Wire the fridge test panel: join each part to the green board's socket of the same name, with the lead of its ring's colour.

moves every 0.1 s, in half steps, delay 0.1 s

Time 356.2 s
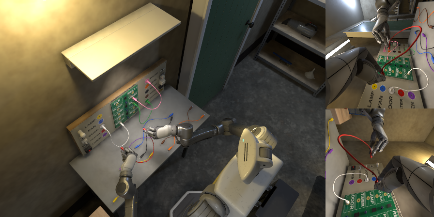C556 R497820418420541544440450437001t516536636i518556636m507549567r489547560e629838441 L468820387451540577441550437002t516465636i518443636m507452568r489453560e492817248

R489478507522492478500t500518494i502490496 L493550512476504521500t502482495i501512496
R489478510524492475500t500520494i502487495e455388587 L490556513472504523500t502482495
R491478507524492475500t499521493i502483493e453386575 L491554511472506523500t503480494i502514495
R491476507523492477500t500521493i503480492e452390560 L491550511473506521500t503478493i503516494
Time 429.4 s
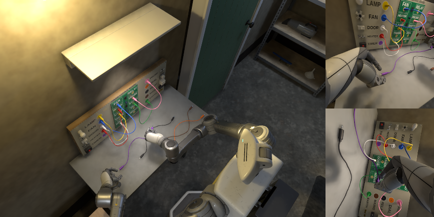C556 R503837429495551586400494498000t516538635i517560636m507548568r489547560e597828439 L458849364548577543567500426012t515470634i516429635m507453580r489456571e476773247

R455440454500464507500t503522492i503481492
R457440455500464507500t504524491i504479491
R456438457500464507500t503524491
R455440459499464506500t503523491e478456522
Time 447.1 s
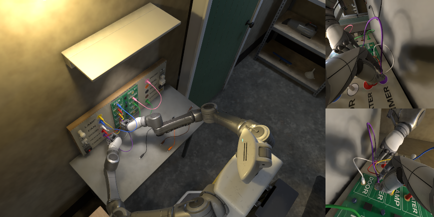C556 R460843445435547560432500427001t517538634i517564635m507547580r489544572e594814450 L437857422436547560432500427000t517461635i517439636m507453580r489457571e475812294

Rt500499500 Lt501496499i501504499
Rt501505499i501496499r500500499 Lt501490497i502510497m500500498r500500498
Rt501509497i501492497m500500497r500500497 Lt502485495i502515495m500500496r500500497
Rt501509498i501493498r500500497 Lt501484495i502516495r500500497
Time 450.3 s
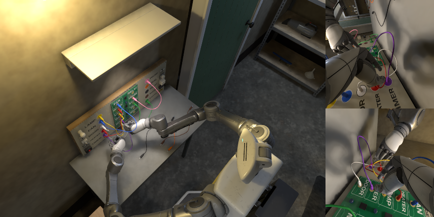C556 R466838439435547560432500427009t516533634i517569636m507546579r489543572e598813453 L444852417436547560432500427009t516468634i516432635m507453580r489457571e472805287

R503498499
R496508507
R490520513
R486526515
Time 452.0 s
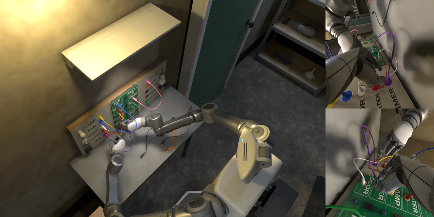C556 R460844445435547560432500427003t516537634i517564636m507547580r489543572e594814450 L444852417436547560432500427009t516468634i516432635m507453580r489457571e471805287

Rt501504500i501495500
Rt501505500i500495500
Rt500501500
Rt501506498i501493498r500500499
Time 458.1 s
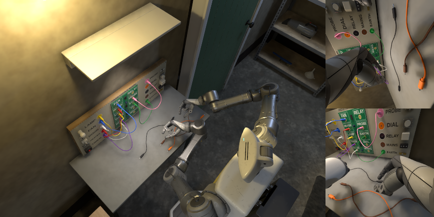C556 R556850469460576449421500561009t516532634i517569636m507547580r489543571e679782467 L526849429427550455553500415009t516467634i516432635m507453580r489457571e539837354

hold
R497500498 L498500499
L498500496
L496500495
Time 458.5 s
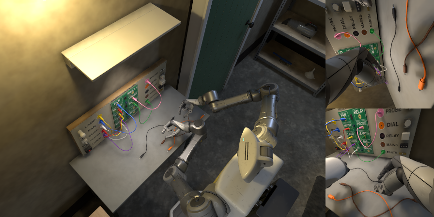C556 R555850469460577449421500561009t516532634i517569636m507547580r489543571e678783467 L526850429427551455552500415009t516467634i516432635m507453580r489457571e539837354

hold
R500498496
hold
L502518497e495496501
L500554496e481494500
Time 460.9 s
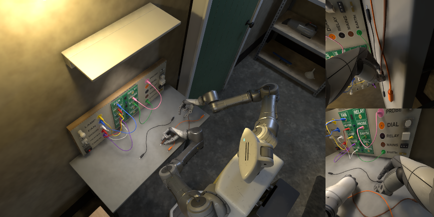C556 R555850469460577449421499561009t516532634i517569636m507547580r489543571e678783467 L526871429426550455552500415004t516465636i517436637m507453580r489457571e532834356

Lt502486496i502510497m500500499r500500499
Lt503479493i503516493m500500496r500500497
Lt503473490i504522490
Lt503474490m500500497r500500497
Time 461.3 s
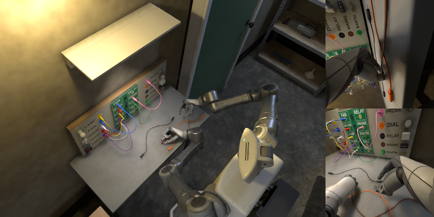C556 R555850469460577449421499561009t516532634i517569636m507547580r489543571e678783467 L526871429426550455552500415000t516462636i517439636m507453579r489457570e532834356

Lt503474490m500500497r500500497
Lt503474490m500500497r500500497
Lt503474490m500500497r500500497
Lt503474490m500500497r500499497
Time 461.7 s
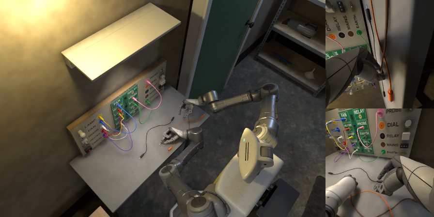C556 R555850469460577449421499561009t516532634i517569636m507547580r489543571e678783468 L526871429426550455552500415000t516462636i517440636m507452574r489457566e532834356

Rt500498500i500502500 L499500497t503474490m500500497r500499497
L498494496t503474490m500500497r500499497e492492505
L498482496t503475490m500500497e484484511
L499470497t502478492i503518493m500500497r500499498e490488508
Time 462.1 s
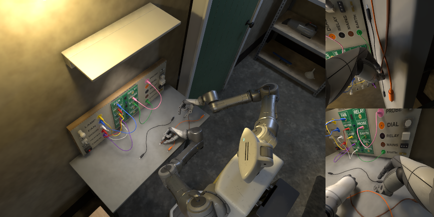C556 R555850469460577449421500561011t515531634i517570636m507547580r489543571e678783467 L525871429426550455552500415000t516461635i517439636m507452571r489456562e531833356

L503456499t502484495i502513496m500499497e511506497
L504444498t502486496i502511497r500498499e528520489
L504436498500504500500t501485496i502512496e522518490
L505434503502510501500t502483495i503515495e507504497
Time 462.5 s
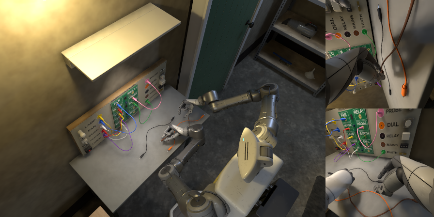C556 R555850469460577449421500561012t515530634i517570636m507547580r489543571e678783467 L526861429427551455552500415000t516461635i517438637m507451567r489454560e532834355

L508436510503518502500t502481494i503517494e483488506
L512438514505526503500t502479493i503519493e455470513
L513442517505532503500t503477491i503521491e441460516
L515442518503536502500t503475490i503523490e453468509
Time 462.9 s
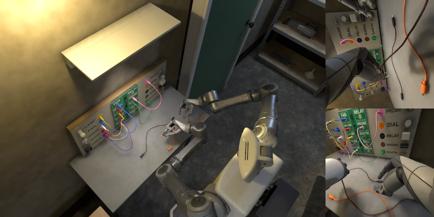C556 R555850469460577449421500561012t515530634i517570636m507547580r489543571e678783467 L528848432420552469538503407000t517461636i519439636m507451567r489453560e528832355

L516444519504536500500t503476491
L518444520506536501500t503476491
L516444519506536501500t503477492i503520492
L515444521506536501500t503479493i503518493
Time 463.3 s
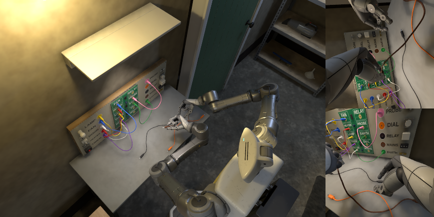C556 R555850469460577449421499561012t515530634i517570636m507547580r489543571e678783467 L531835438414551494511507401000t517461635i517439636m507451567r489453560e518827356

L514444520506536501500t503477492i503520492e453462505
L514444520506536501500t503479493i503518493e448454506
L514444520506536501500t503477492i503519492e453458500
L514444520506536501500t503475491i504521491e458464496
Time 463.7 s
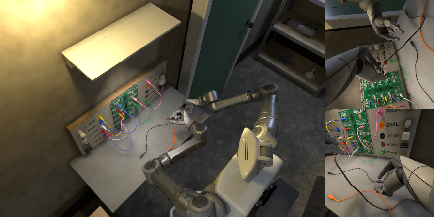C556 R555850469460577449421500561012t515530634i517570636m507547580r489543571e678783467 L535824445416550520483511402000t516461636i517439636m507451567r489453560e509819357

L512444519507536500500t503475491e459464494
L512444519507536500500t503475491
L511442521506536501500t503475491e465474488
L509442520504536500500t504475491e469476486
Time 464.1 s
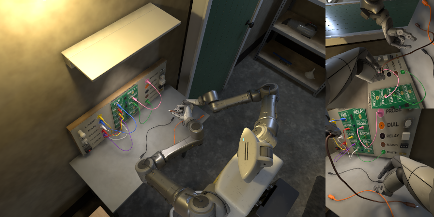C556 R555850469460577449421500561012t515530634i517570636m507547580r489543571e678783467 L538812451424548544458515411000t517461635i517439636m507451567r489453560e500811355

L501438514504534500500t504475491e459466483
L489430507504532500500t504475491e451452480
L477424500503528499500t504475491e444442476
L464416495501524498500t504475491e440432471
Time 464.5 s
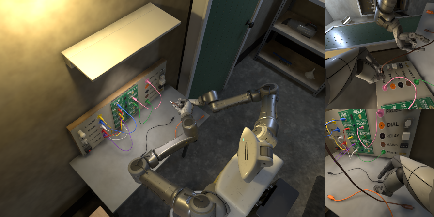C556 R555850469460577449421500561012t515530634i517570636m507547580r489543571e678783467 L538798455437546562437516424000t517461635i517439636m507451567r489453560e491804352

L457412490501524498500t504475491e440424464
L456410488500524500500t504476491
L457410486500522500500t503476491
L461410488500520500500t504475491
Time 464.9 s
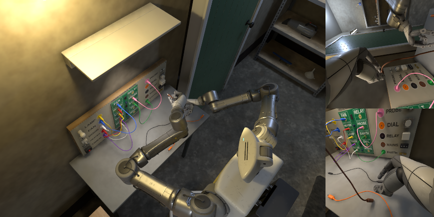C556 R555850469460577449421500561012t515530634i517570636m507547580r489543571e678783467 L529779454449546572425516436000t517461636i517439636m507451567r489453560e478787345

L467412492500516500500t504475491
L476414493501510498500t504475491
R496502495 L487432495501506498500t503476491i504522491
R491508492 L496458495t503482494i503516494
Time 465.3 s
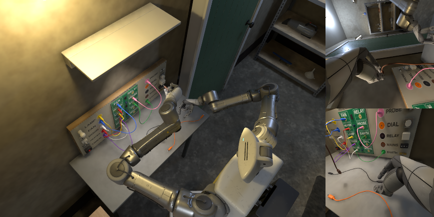C556 R555850469460577449421500561012t515530634i517570636m507547580r489543571e678783467 L523760453457546578419517445000t517461636i517439636m507451567r489453560e471770338

R482516487 L499494497t502487496i502511496
R472524481 L499530497
R468530476 L499556497
R466532475 L498566496
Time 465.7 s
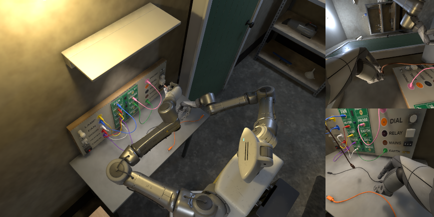C556 R550855466460577449421500561012t515530634i517570636m507547580r489543571e675789467 L523762453457546578418517445000t517461636i517438636m507451567r489453560e470768337

R470528480 L500562496
R476522481 L502552497
R485516486 L502534497
L500514496
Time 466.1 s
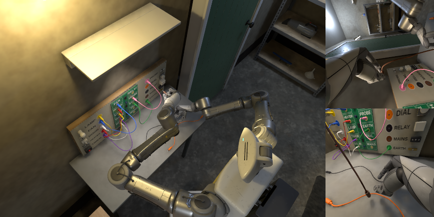C556 R544861462460577449421500561012t515530634i517570636m507547580r489543571e670799465 L523775453457546578418517445000t517461636i517438636m507451567r489453560e472780336

L500502496
hold
hold
hold
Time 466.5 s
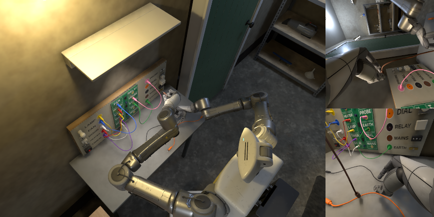C556 R544861462460577449421500561012t515530634i517570636m507547580r489543571e670801465 L523776453457546578418517445000t517461636i517438636m507451567r489453560e472781335

hold
R500496496 L500496493
hold
hold
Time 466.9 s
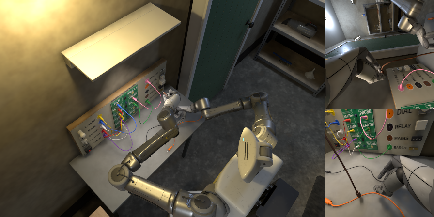C556 R544861462460577449421500561012t515530634i517570636m507547580r489543571e670801465 L523776452457546578418517445000t517461636i517438636m507451567r489453560e472781335

hold
hold
hold
hold
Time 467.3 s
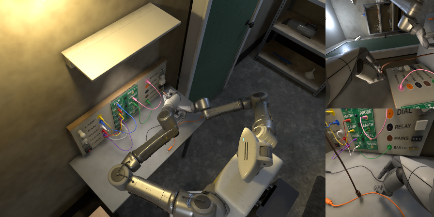C556 R544861462460577449421500561012t515530634i517570636m507547580r489543571e670801465 L523776452457546578418517445000t517461636i517438636m507451567r489453560e472781335

hold
hold
hold
hold
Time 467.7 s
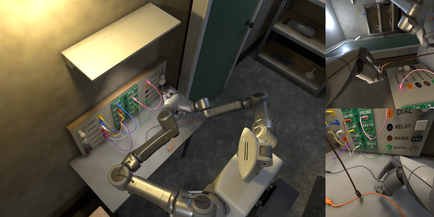C556 R544861462460577449421500561012t515530634i517570636m507547580r489543571e670801465 L523776452457546578418517445000t517461636i517438636m507451567r489453560e472781335

hold
R504504470506500494500
R508510444512500488500
R507512437514502488500
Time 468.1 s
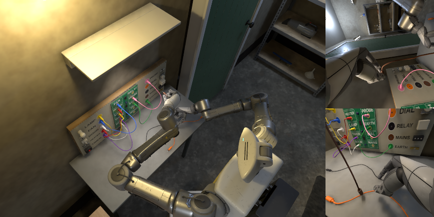C556 R545862458463579452421500561012t515530634i517570636m507547580r489543571e670802464 L523776452457546578418517445000t517461636i517438636m507451567r489453560e472781335

R507510441514500488500
R501508452510500492500
R494504464505500496500
R489500472
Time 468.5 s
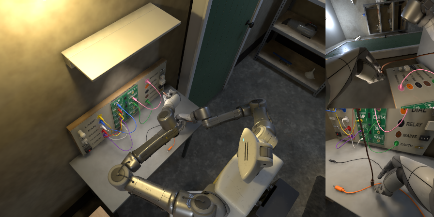C556 R546864447468585459422501562012t515530634i517570636m507547580r489543571e670810460 L523776452457546578418517445000t517461636i517438636m507451567r489453560e472781335

R486498477
R490496485
R497496493
hold
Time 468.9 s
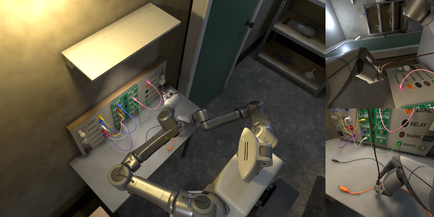C556 R543864444469586459421501562012t515530634i517570636m507547580r489543571e668814459 L523776452457546578418517445000t517461636i517438636m507451567r489453560e472781335

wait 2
Rt500502500i499498500
Rt501505500i500495500
Ri500495500
Rt501504500i501494500
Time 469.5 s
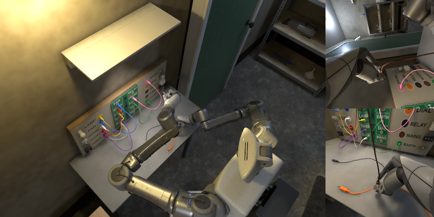C556 R543864444469586459421501562008t516533634i517568636m507547580r489543571e668814459 L523776452457546578418517445000t517461636i517438636m507451567r489453560e472781335

Rt501504500i501494500
Ri501494500
Rt500503500i500494500
Rt500504499i500495498
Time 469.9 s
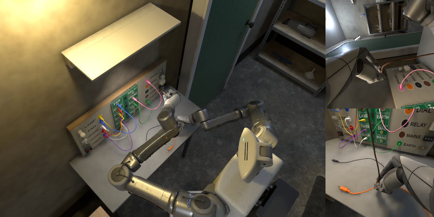C556 R543864444469586459421501562002t516537634i517562636m507547580r489543571e668814459 L523776452457546578418517445000t517461636i517438636m507451567r489453560e472781335

Rt501512496i502488495m500500497r500501498
R499500497501500498500t502519493i504482492r500500497
R499496497503500499500t502520493m500500496r500500497 L499500497
R501484498504498500500t502519493i503481492m500500497r500500497e497488510 L500512496
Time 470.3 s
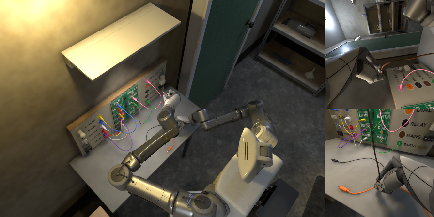C556 R543864444469586459421501562000t517538634i519560636m507547577r489543569e667814459 L523776452457546578418517445000t517461636i517438636m507451567r489453560e472781335

R501472498508496502500t502518493m500500497r500500497e499482513 L500526493
R499468502515494506500t502518493i500480491m500500497r500500497 L497532489504498498500
R497468505521490508500t502518493m500500497r500501497 L494532487505496496500
R499470506527488509500t502518494m500500497r500501497 L492530486505496496500
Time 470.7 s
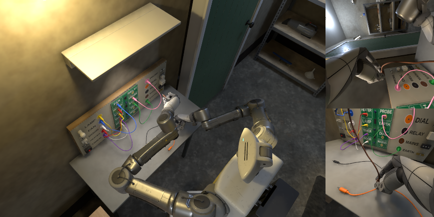C556 R543859445468588466419493559000t517539633i520560636m507547573r489543565e668811460 L523782451457546578419519444000t517461636i517438636m507451567r489453560e472787334

R499472506531486511500 L491530483505496496500
R499474506531486511500t503518494m500500497r500501497 L491532483503496495500
R498474508532486510500 L491532483504494493500
R499474509533484511500 L491532483506494494500
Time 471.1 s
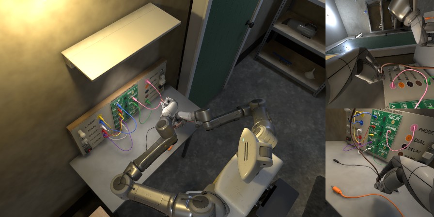C556 R543854448464591482415475547000t517538634i519560635m507547570r489545562e670811460 L521789448456545578422523443000t517461636i517438636m507451567r489453560e474796329

R500474507532484512500t503519493i502481492m500501499r500502499 L491532483505496496500
R500476507531486511500 L491530483505496496500
R498476508531486511500 L491530483506494494500
R498476508532486512500 L491530483506494494500
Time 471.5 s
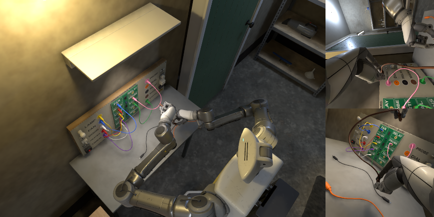C556 R542848451457590500413459529000t517539634i520560636m507548568r489547560e672810459 L519796445455544578425529441000t517461636i517438636m507451567r489453560e477807324

R499476509532486512500 L491532483505496496500
R499476509531484511500 L491532483505496496500
R499476509532484510500 L491532483506494494500
R498476508533486511500 L493530484506494494500
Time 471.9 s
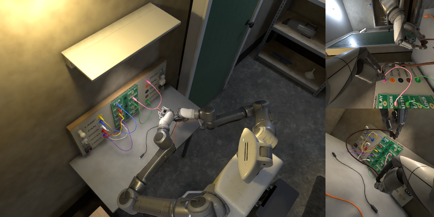C556 R542843454449584516415447507000t517539634i520560636m507548568r489547560e675811458 L517803442454543578428534439000t517461636i517438636m507451567r489453560e481817318

R499476509532486512500 L493530484506496494500
R499478509531486511500 L491532483505496496500
R499476509531486511500t505519493m500501499 L490532482503494495500
R499476509531484511500t505519493 L490530485504494493500
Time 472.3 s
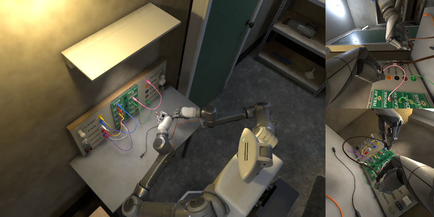C556 R541838457440574529420442485000t517539634i520560636m507548568r489547560e677812456 L515810439453542578432539438000t517461636i517438636m507451567r489453560e487826312

R498478511532484512500t505519493 L490530485506496494500
R498478511532486512500t506519493 L493532484505496496500
R498478511531486511500t506519493 L492532481505496496500
R500478512531486511500t506519493 L491530483506494494500
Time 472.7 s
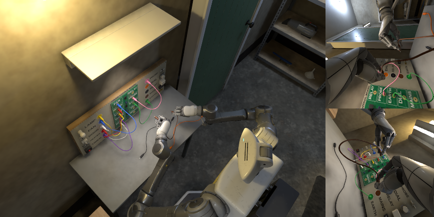C556 R540832460430560538428441462000t517539634i520560636m507549567r489547560e679817452 L513817437453542578436544437000t517461636i517438636m507451567r489453560e494834306

R498478511532484512500t506519493 L491530483506494494500
R498478511533486511500t506519493 L491532483505496496500
R498478511531488511500t506519493 L490530485505496496500
R500486504518492506500t507519493 L494518490
